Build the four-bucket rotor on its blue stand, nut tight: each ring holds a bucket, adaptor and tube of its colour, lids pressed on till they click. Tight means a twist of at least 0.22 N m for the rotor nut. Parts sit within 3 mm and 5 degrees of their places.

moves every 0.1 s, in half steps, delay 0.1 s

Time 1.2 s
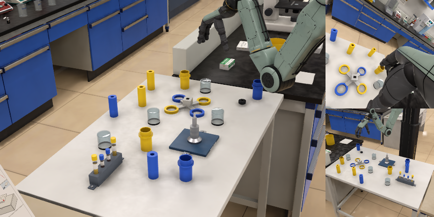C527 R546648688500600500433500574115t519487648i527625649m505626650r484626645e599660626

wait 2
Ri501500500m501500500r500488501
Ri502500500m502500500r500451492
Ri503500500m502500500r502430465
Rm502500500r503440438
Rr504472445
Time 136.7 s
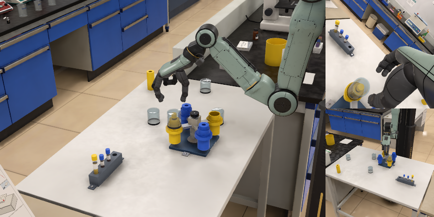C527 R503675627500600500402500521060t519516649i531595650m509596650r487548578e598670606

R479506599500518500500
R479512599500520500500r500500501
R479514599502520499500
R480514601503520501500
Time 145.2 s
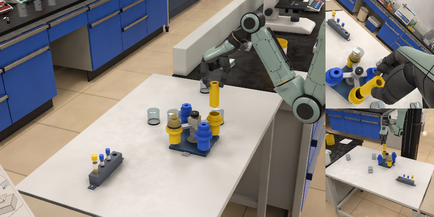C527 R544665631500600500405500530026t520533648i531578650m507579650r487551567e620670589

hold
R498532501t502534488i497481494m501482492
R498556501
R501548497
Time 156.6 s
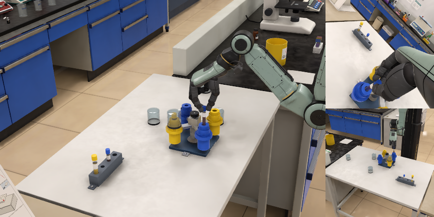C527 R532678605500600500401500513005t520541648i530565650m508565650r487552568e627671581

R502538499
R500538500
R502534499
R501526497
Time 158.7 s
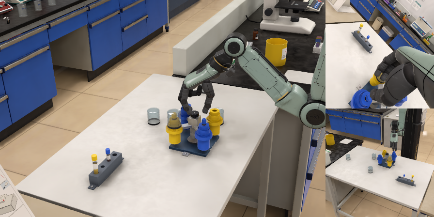C527 R524677602500600500401500513036t520527649i531582650m508582650r487549576e620671583

R408514476t500502500r500500502
R407518474
R408518476
R406518477
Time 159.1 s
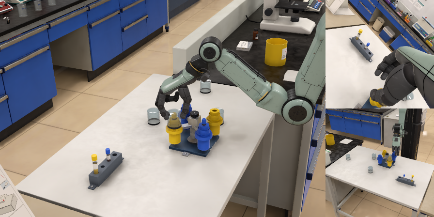C527 R504680597501600500401501513036t520528649i531583650m508584650r487548579e605668584

R406518477
R408520476
R408520476
R407518474
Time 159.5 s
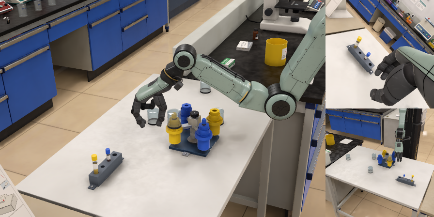C527 R483684591502600500401502513035t520529649i531583650m508584650r487549580e590662584

R406518477
R408518476
R412518478
R424524481
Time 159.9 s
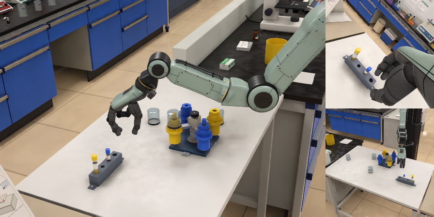C527 R462688585502600500401502513035t520529649i531583650m508584650r487549580e575653582

R439528485
R463532492
R482530495
R495520498
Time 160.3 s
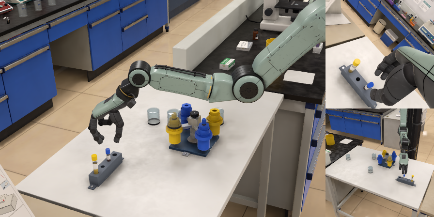C527 R449694582502600500401502513035t520529649i531583650m508584650r487549580e564645581

hold
R501502502
hold
Rt500501500i500497500m500498500
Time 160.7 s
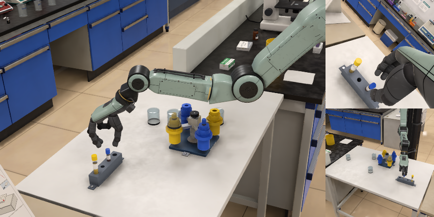C527 R448697582500600500401500513035t520529649i531583650m508584650r487549580e564645581

R500510500t500505500i500494500m500494500
R500520500i500494500
R500522500i500494500m500494500
R501518502t500504500i500494500m500494500
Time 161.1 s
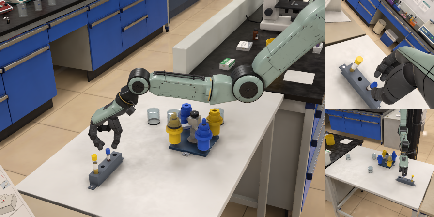C527 R448700582500600500401501513026t520533649i531578650m508578650r487549580e564645581

R501516502i500494500m500494500
R502514499t499504500i500494500m500494500
R500510500t499504500i500494500m500494500
R500508500t500504500i500494500m500494500
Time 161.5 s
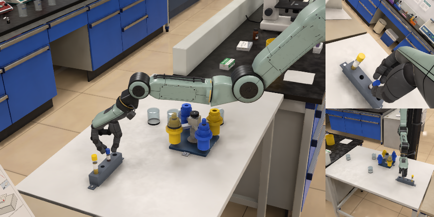C527 R448703582500600500401500513015t520537649i531570650m508571650r487549580e564645581

Rt500504500i500493499m500494499
R500502500t500502500i500494499m500494499
Rt500505499i499497499m500498499
Rt501510497i499497498m500498498r500500497
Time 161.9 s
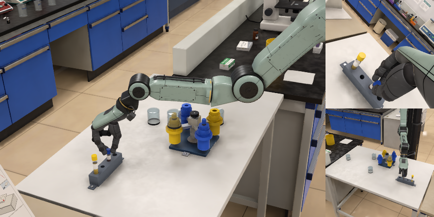C527 R448704582500600500401500513007t519538649i531564650m508565650r487549580e564645581

Rt502515495i498496498m499496497r500500496
Rt502513496
R500496500t502512497i498493498m499493498r500500497
R500476500i499492497r500500497
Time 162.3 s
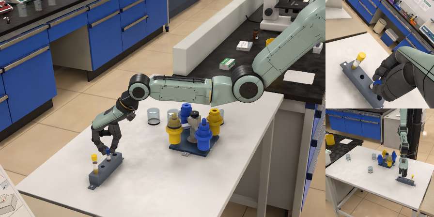C527 R448704582500600500401500513005t519541648i531566650m508566650r487549575e564645581

R500452500r500500497
R503434501m500495497r500501497
R507428505i498494498r500501497
R519434517500502500500
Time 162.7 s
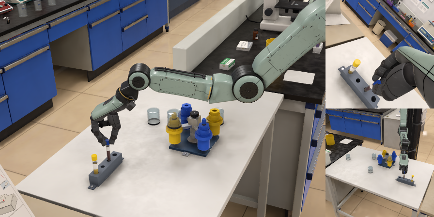C527 R448693582500600500401500513005t519541648i531564650m508565650r487549572e564645581

R535442530t501512496r500501497
R551456546499504498500
R565466560499506498500
R574476564501506497500r500501498
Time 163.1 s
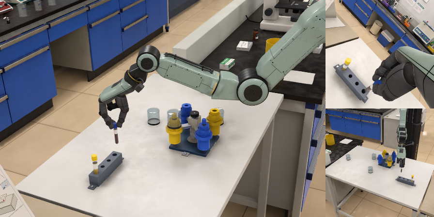C527 R457681590499600500401499516005t519541648i531565650m508566650r487550569e569649583

R577482567501504497500
R577484567499504498500
R577484567499506498500
R577484567501506497500
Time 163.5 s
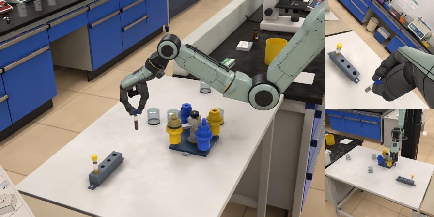C527 R474676604499600500402499519005t519541648i531565650m508566650r487551567e580656588

R575484568501506497500
R575484568501506497500
R577484567501506497500
R577484567499506498500
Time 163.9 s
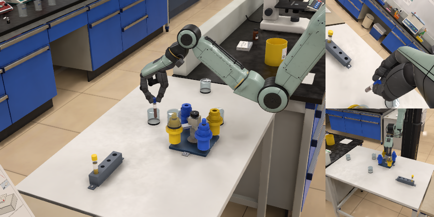C527 R490672619499600500403499524005t519541648i531565650m508566650r487551567e589661593

R575484568499506498500
R575484568
R574484564501504497500
R566494557501506497500
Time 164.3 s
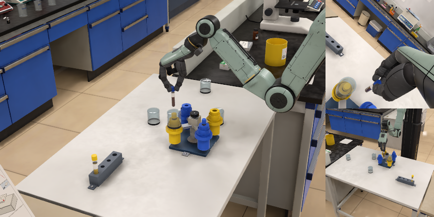C527 R507669633499600500404499527005t519541648i531565650m508566650r487551567e598663597

R554504547
R535516532499502498500
R518524518
R508518507
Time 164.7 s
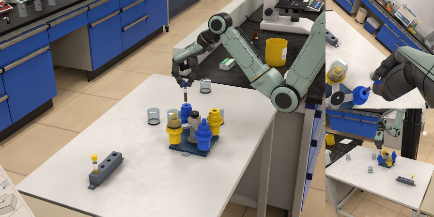C527 R517671642499600500404500530005t519541648i531565650m508566650r487551567e604665599

R503506501502502499500
hold
hold
R499504498
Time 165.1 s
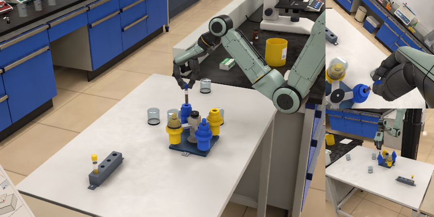C527 R518672643500600500405500530005t519541648i531565650m508566650r487551567e605666599

R496508497
R499512498
R500518500
R500526500
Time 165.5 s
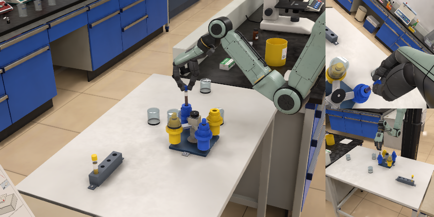C527 R517675642500600500405500530005t519541648i531565650m508566650r487551567e606666598

R501534502
R503536501
R503538501
R501536502
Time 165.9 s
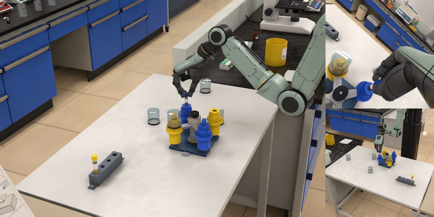C527 R517681642500600500405500530005t519541648i531565650m508566650r487551567e609667596

R501534502
R502528499
R500516500
R500508500
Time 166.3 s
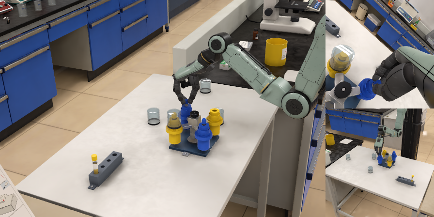C527 R518688642500600500405500530005t519541648i531565650m508566650r487551567e612668594

hold
hold
hold
R500500500t500509497i499494498m500496498
R500498500t500503499i500498499m500499499
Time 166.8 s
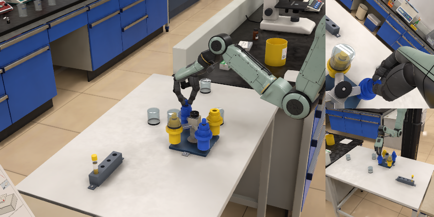C527 R518689643500600500405500530005t519541648i531565650m508565650r487551567e612668594

Rt500499500i500501500m500501500
R500496500
R500492500t500499500i499501500m500501500
R500486500i500501500m500501500
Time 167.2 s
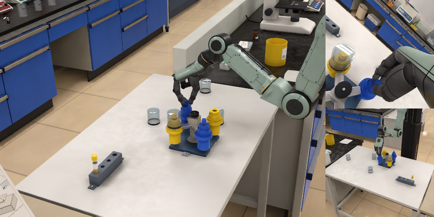C527 R518688642500600500405500530008t519540648i531566650m508567650r487551567e612668594

R497468499t500497500i500503500m500503500
R493452495t500493500i500509500m500510500r500499504
R479452479500498500500t500490500i499514499m500513500r500498506
R464460462t501489500i500514500m500513500r500499506
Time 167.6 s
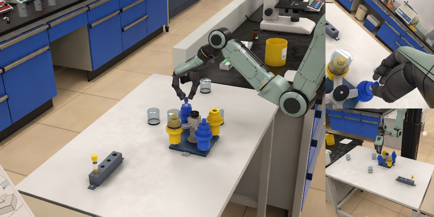C527 R517682642500600501405499530015t519537648i531570650m508571650r487551568e609667596

R447476446499496498500t501492500i500510500m500509500r500499507
R435494434499494498500r500499506
R427504427498494501500t500499500r500499505
R426508425499496503500t500501500
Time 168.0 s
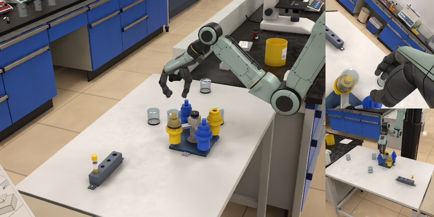C527 R506676631501600500404500528039t520526648i531584650m508584650r487549577e601665595

R426510425501496502500
R426510425500494500500r500500501
R424510426
R424510426499496503500
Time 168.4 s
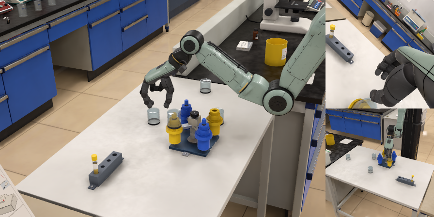C527 R487678612501600500403501524039t520527648i531585650m508585650r487549579e589661590

R426510425499494503500
R427510427499494503500
R426510425499494503500
R426510425
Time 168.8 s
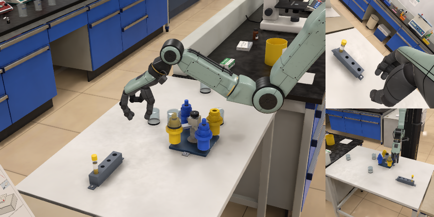C527 R473681597501600500402501520039t520527648i531585650m508585650r487549580e581657586

R426510425501496502500
R426510425501494502500
R424510426499494503500
R427510429499496503500
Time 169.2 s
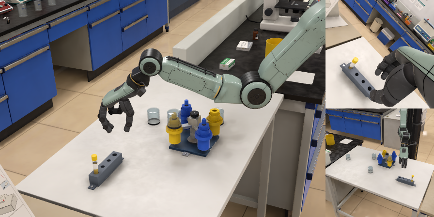C527 R456683580501600500401501517039t520527648i531585650m508585650r487549580e569649579

R435516436499496503500
R446522448
R465528468499498503500
R483528484
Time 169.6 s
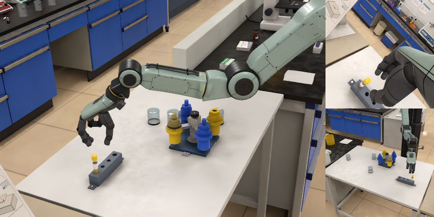C527 R442687566501600500401501514039t520527648i531585650m508585650r487549580e557637573

R494520496
R498506501
hold
hold
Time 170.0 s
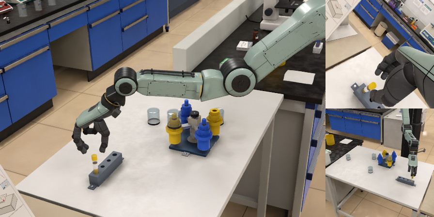C527 R439691563501600500401501513039t520527648i531585650m508585650r487549580e555635572

R501512502i500498500m500498500
R501522502t500504500i500495500m500495500
R501524502i500495500
R500518500i500495500m500495500
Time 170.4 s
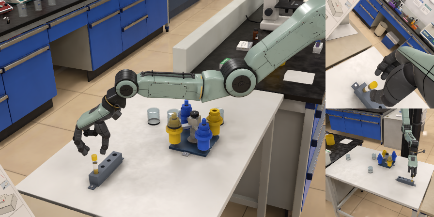C527 R440693564501600500401501513036t520528648i531583650m508583650r487549580e556636572

R500516500t499503500i500495500m500495500
R500512500t499503500i500495500m500495500
R500510500t500503500i500495500m500495500
R500508500t500503500i500495500m500495500
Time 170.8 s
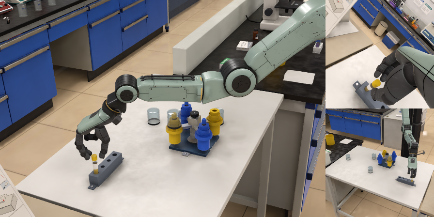C527 R440697564500600500401501513024t519532648i531576650m508576650r487549580e556635572

Rt500504500i500495500m500495500
R502502499i500495500m500495500
Rt500504500i500494500m500495500
Rt500504500i500494500m500495500
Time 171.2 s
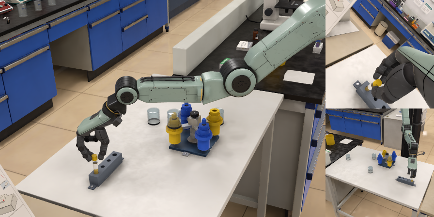C527 R440698563500600500401500513015t519536648i531570650m508570650r487549580e556635572

Rt500499501i500494500m500495500
Rt500503499i499498499m500499499
R501496502t501509498i499497498m500498498r500500498
R501476502t502514496i498496497m500496497r500500496
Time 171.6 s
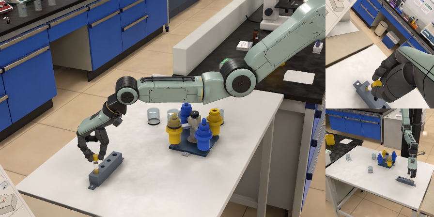C527 R440698563500600500401500513011t519536649i531566651m508567651r487549580e556635572

R500448500
R501428502t501513497i498493498m500493498r500500496
R504420505i499492498m499493497r500500497
R509422514r500500497
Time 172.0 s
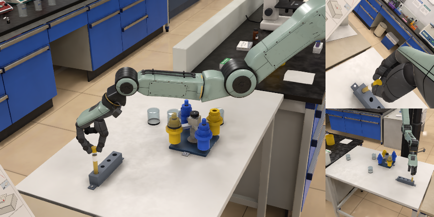C527 R440688564500600500401500513009t520539648i531567650m508567650r487549575e556636572

R514430524500502500500r500501497
R524438535500504500500
R533446544t502512496r500501497
R543452557501504497500
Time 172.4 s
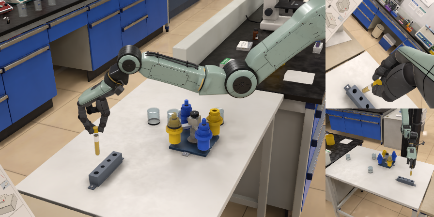C527 R443672569499600500401499515008t519539649i531566650m507567650r487550572e557638574

R553456568501506497500r500501497
R562466572499508498500
R565474575499508498500
R571480577501508497500m500495498r500501499
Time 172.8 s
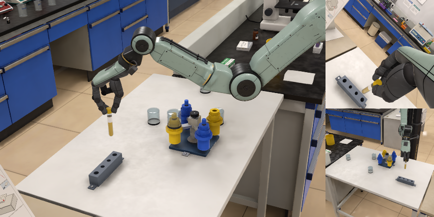C527 R456662584499600500402499520008t519539648i531566650m507566650r487551568e565645582

R576486574501508497500
R579490571501508497500
R582492569501508497500
R585492565501508497500
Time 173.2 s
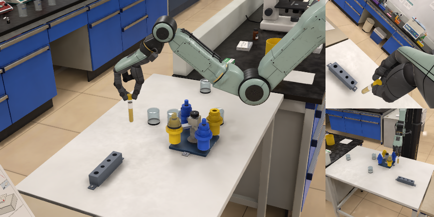C527 R473659600499600500403499525008t519539648i531566650m508567650r487552567e575653588

R588492562498508496500
R589492559498508496500
R592490556501508497500
R594490552501508497500
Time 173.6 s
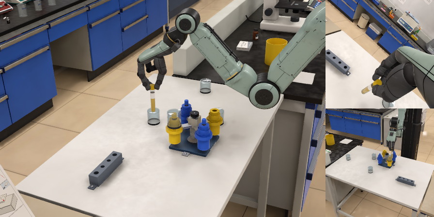C527 R490657612499600500405499531008t519539648i531566650m508567650r487552567e583657592

R596492547501510497500
R599492543501510497500
R601492538501508497500
R603494532498508496500
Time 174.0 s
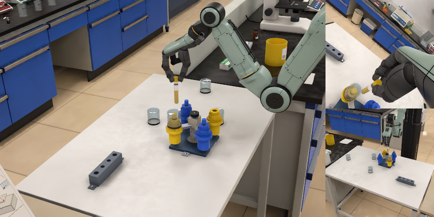C527 R514654624498600500407498538008t519539648i531566650m508567650r487552567e597664595

R601498529498510496500
R593510522501510497500
R581522516501508497500
R563536510
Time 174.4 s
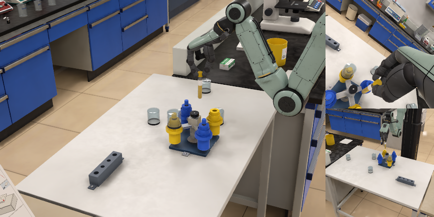C527 R535655629499600500410498544008t519539648i531566650m508567650r487552567e610668594

R543546506499504498500
R526546503
R512540501
R503524501i498492497
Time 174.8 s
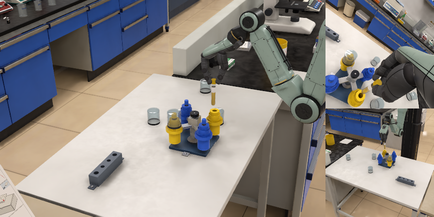C527 R543663631499600500411499546008t519539648i532566650m508567650r487552567e619670589

hold
R500500500
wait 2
R498500501
R495500504
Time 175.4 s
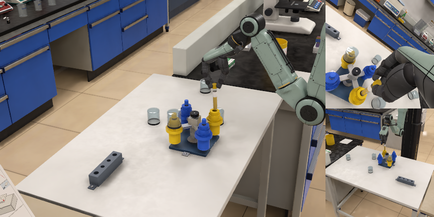C527 R543666631499600500411499546008t520539648i532566650m508567650r487552567e622671587

R497502504
R498506501
R500512500
R500518500
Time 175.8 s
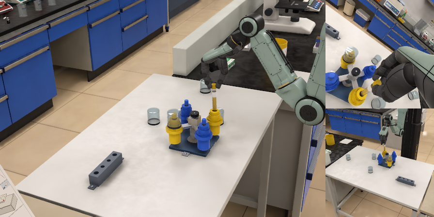C527 R543667631499600500411500546008t520539648i532566650m508567650r487552567e622671587

R502528499
R504536498
R504540498
R504540498
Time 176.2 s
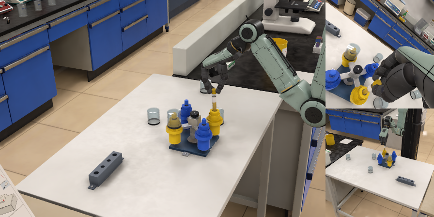C527 R543673631500600500411500546008t520539648i532566650m508567650r487552567e626671584

R503540501
R503542501
R504540498
R504538498
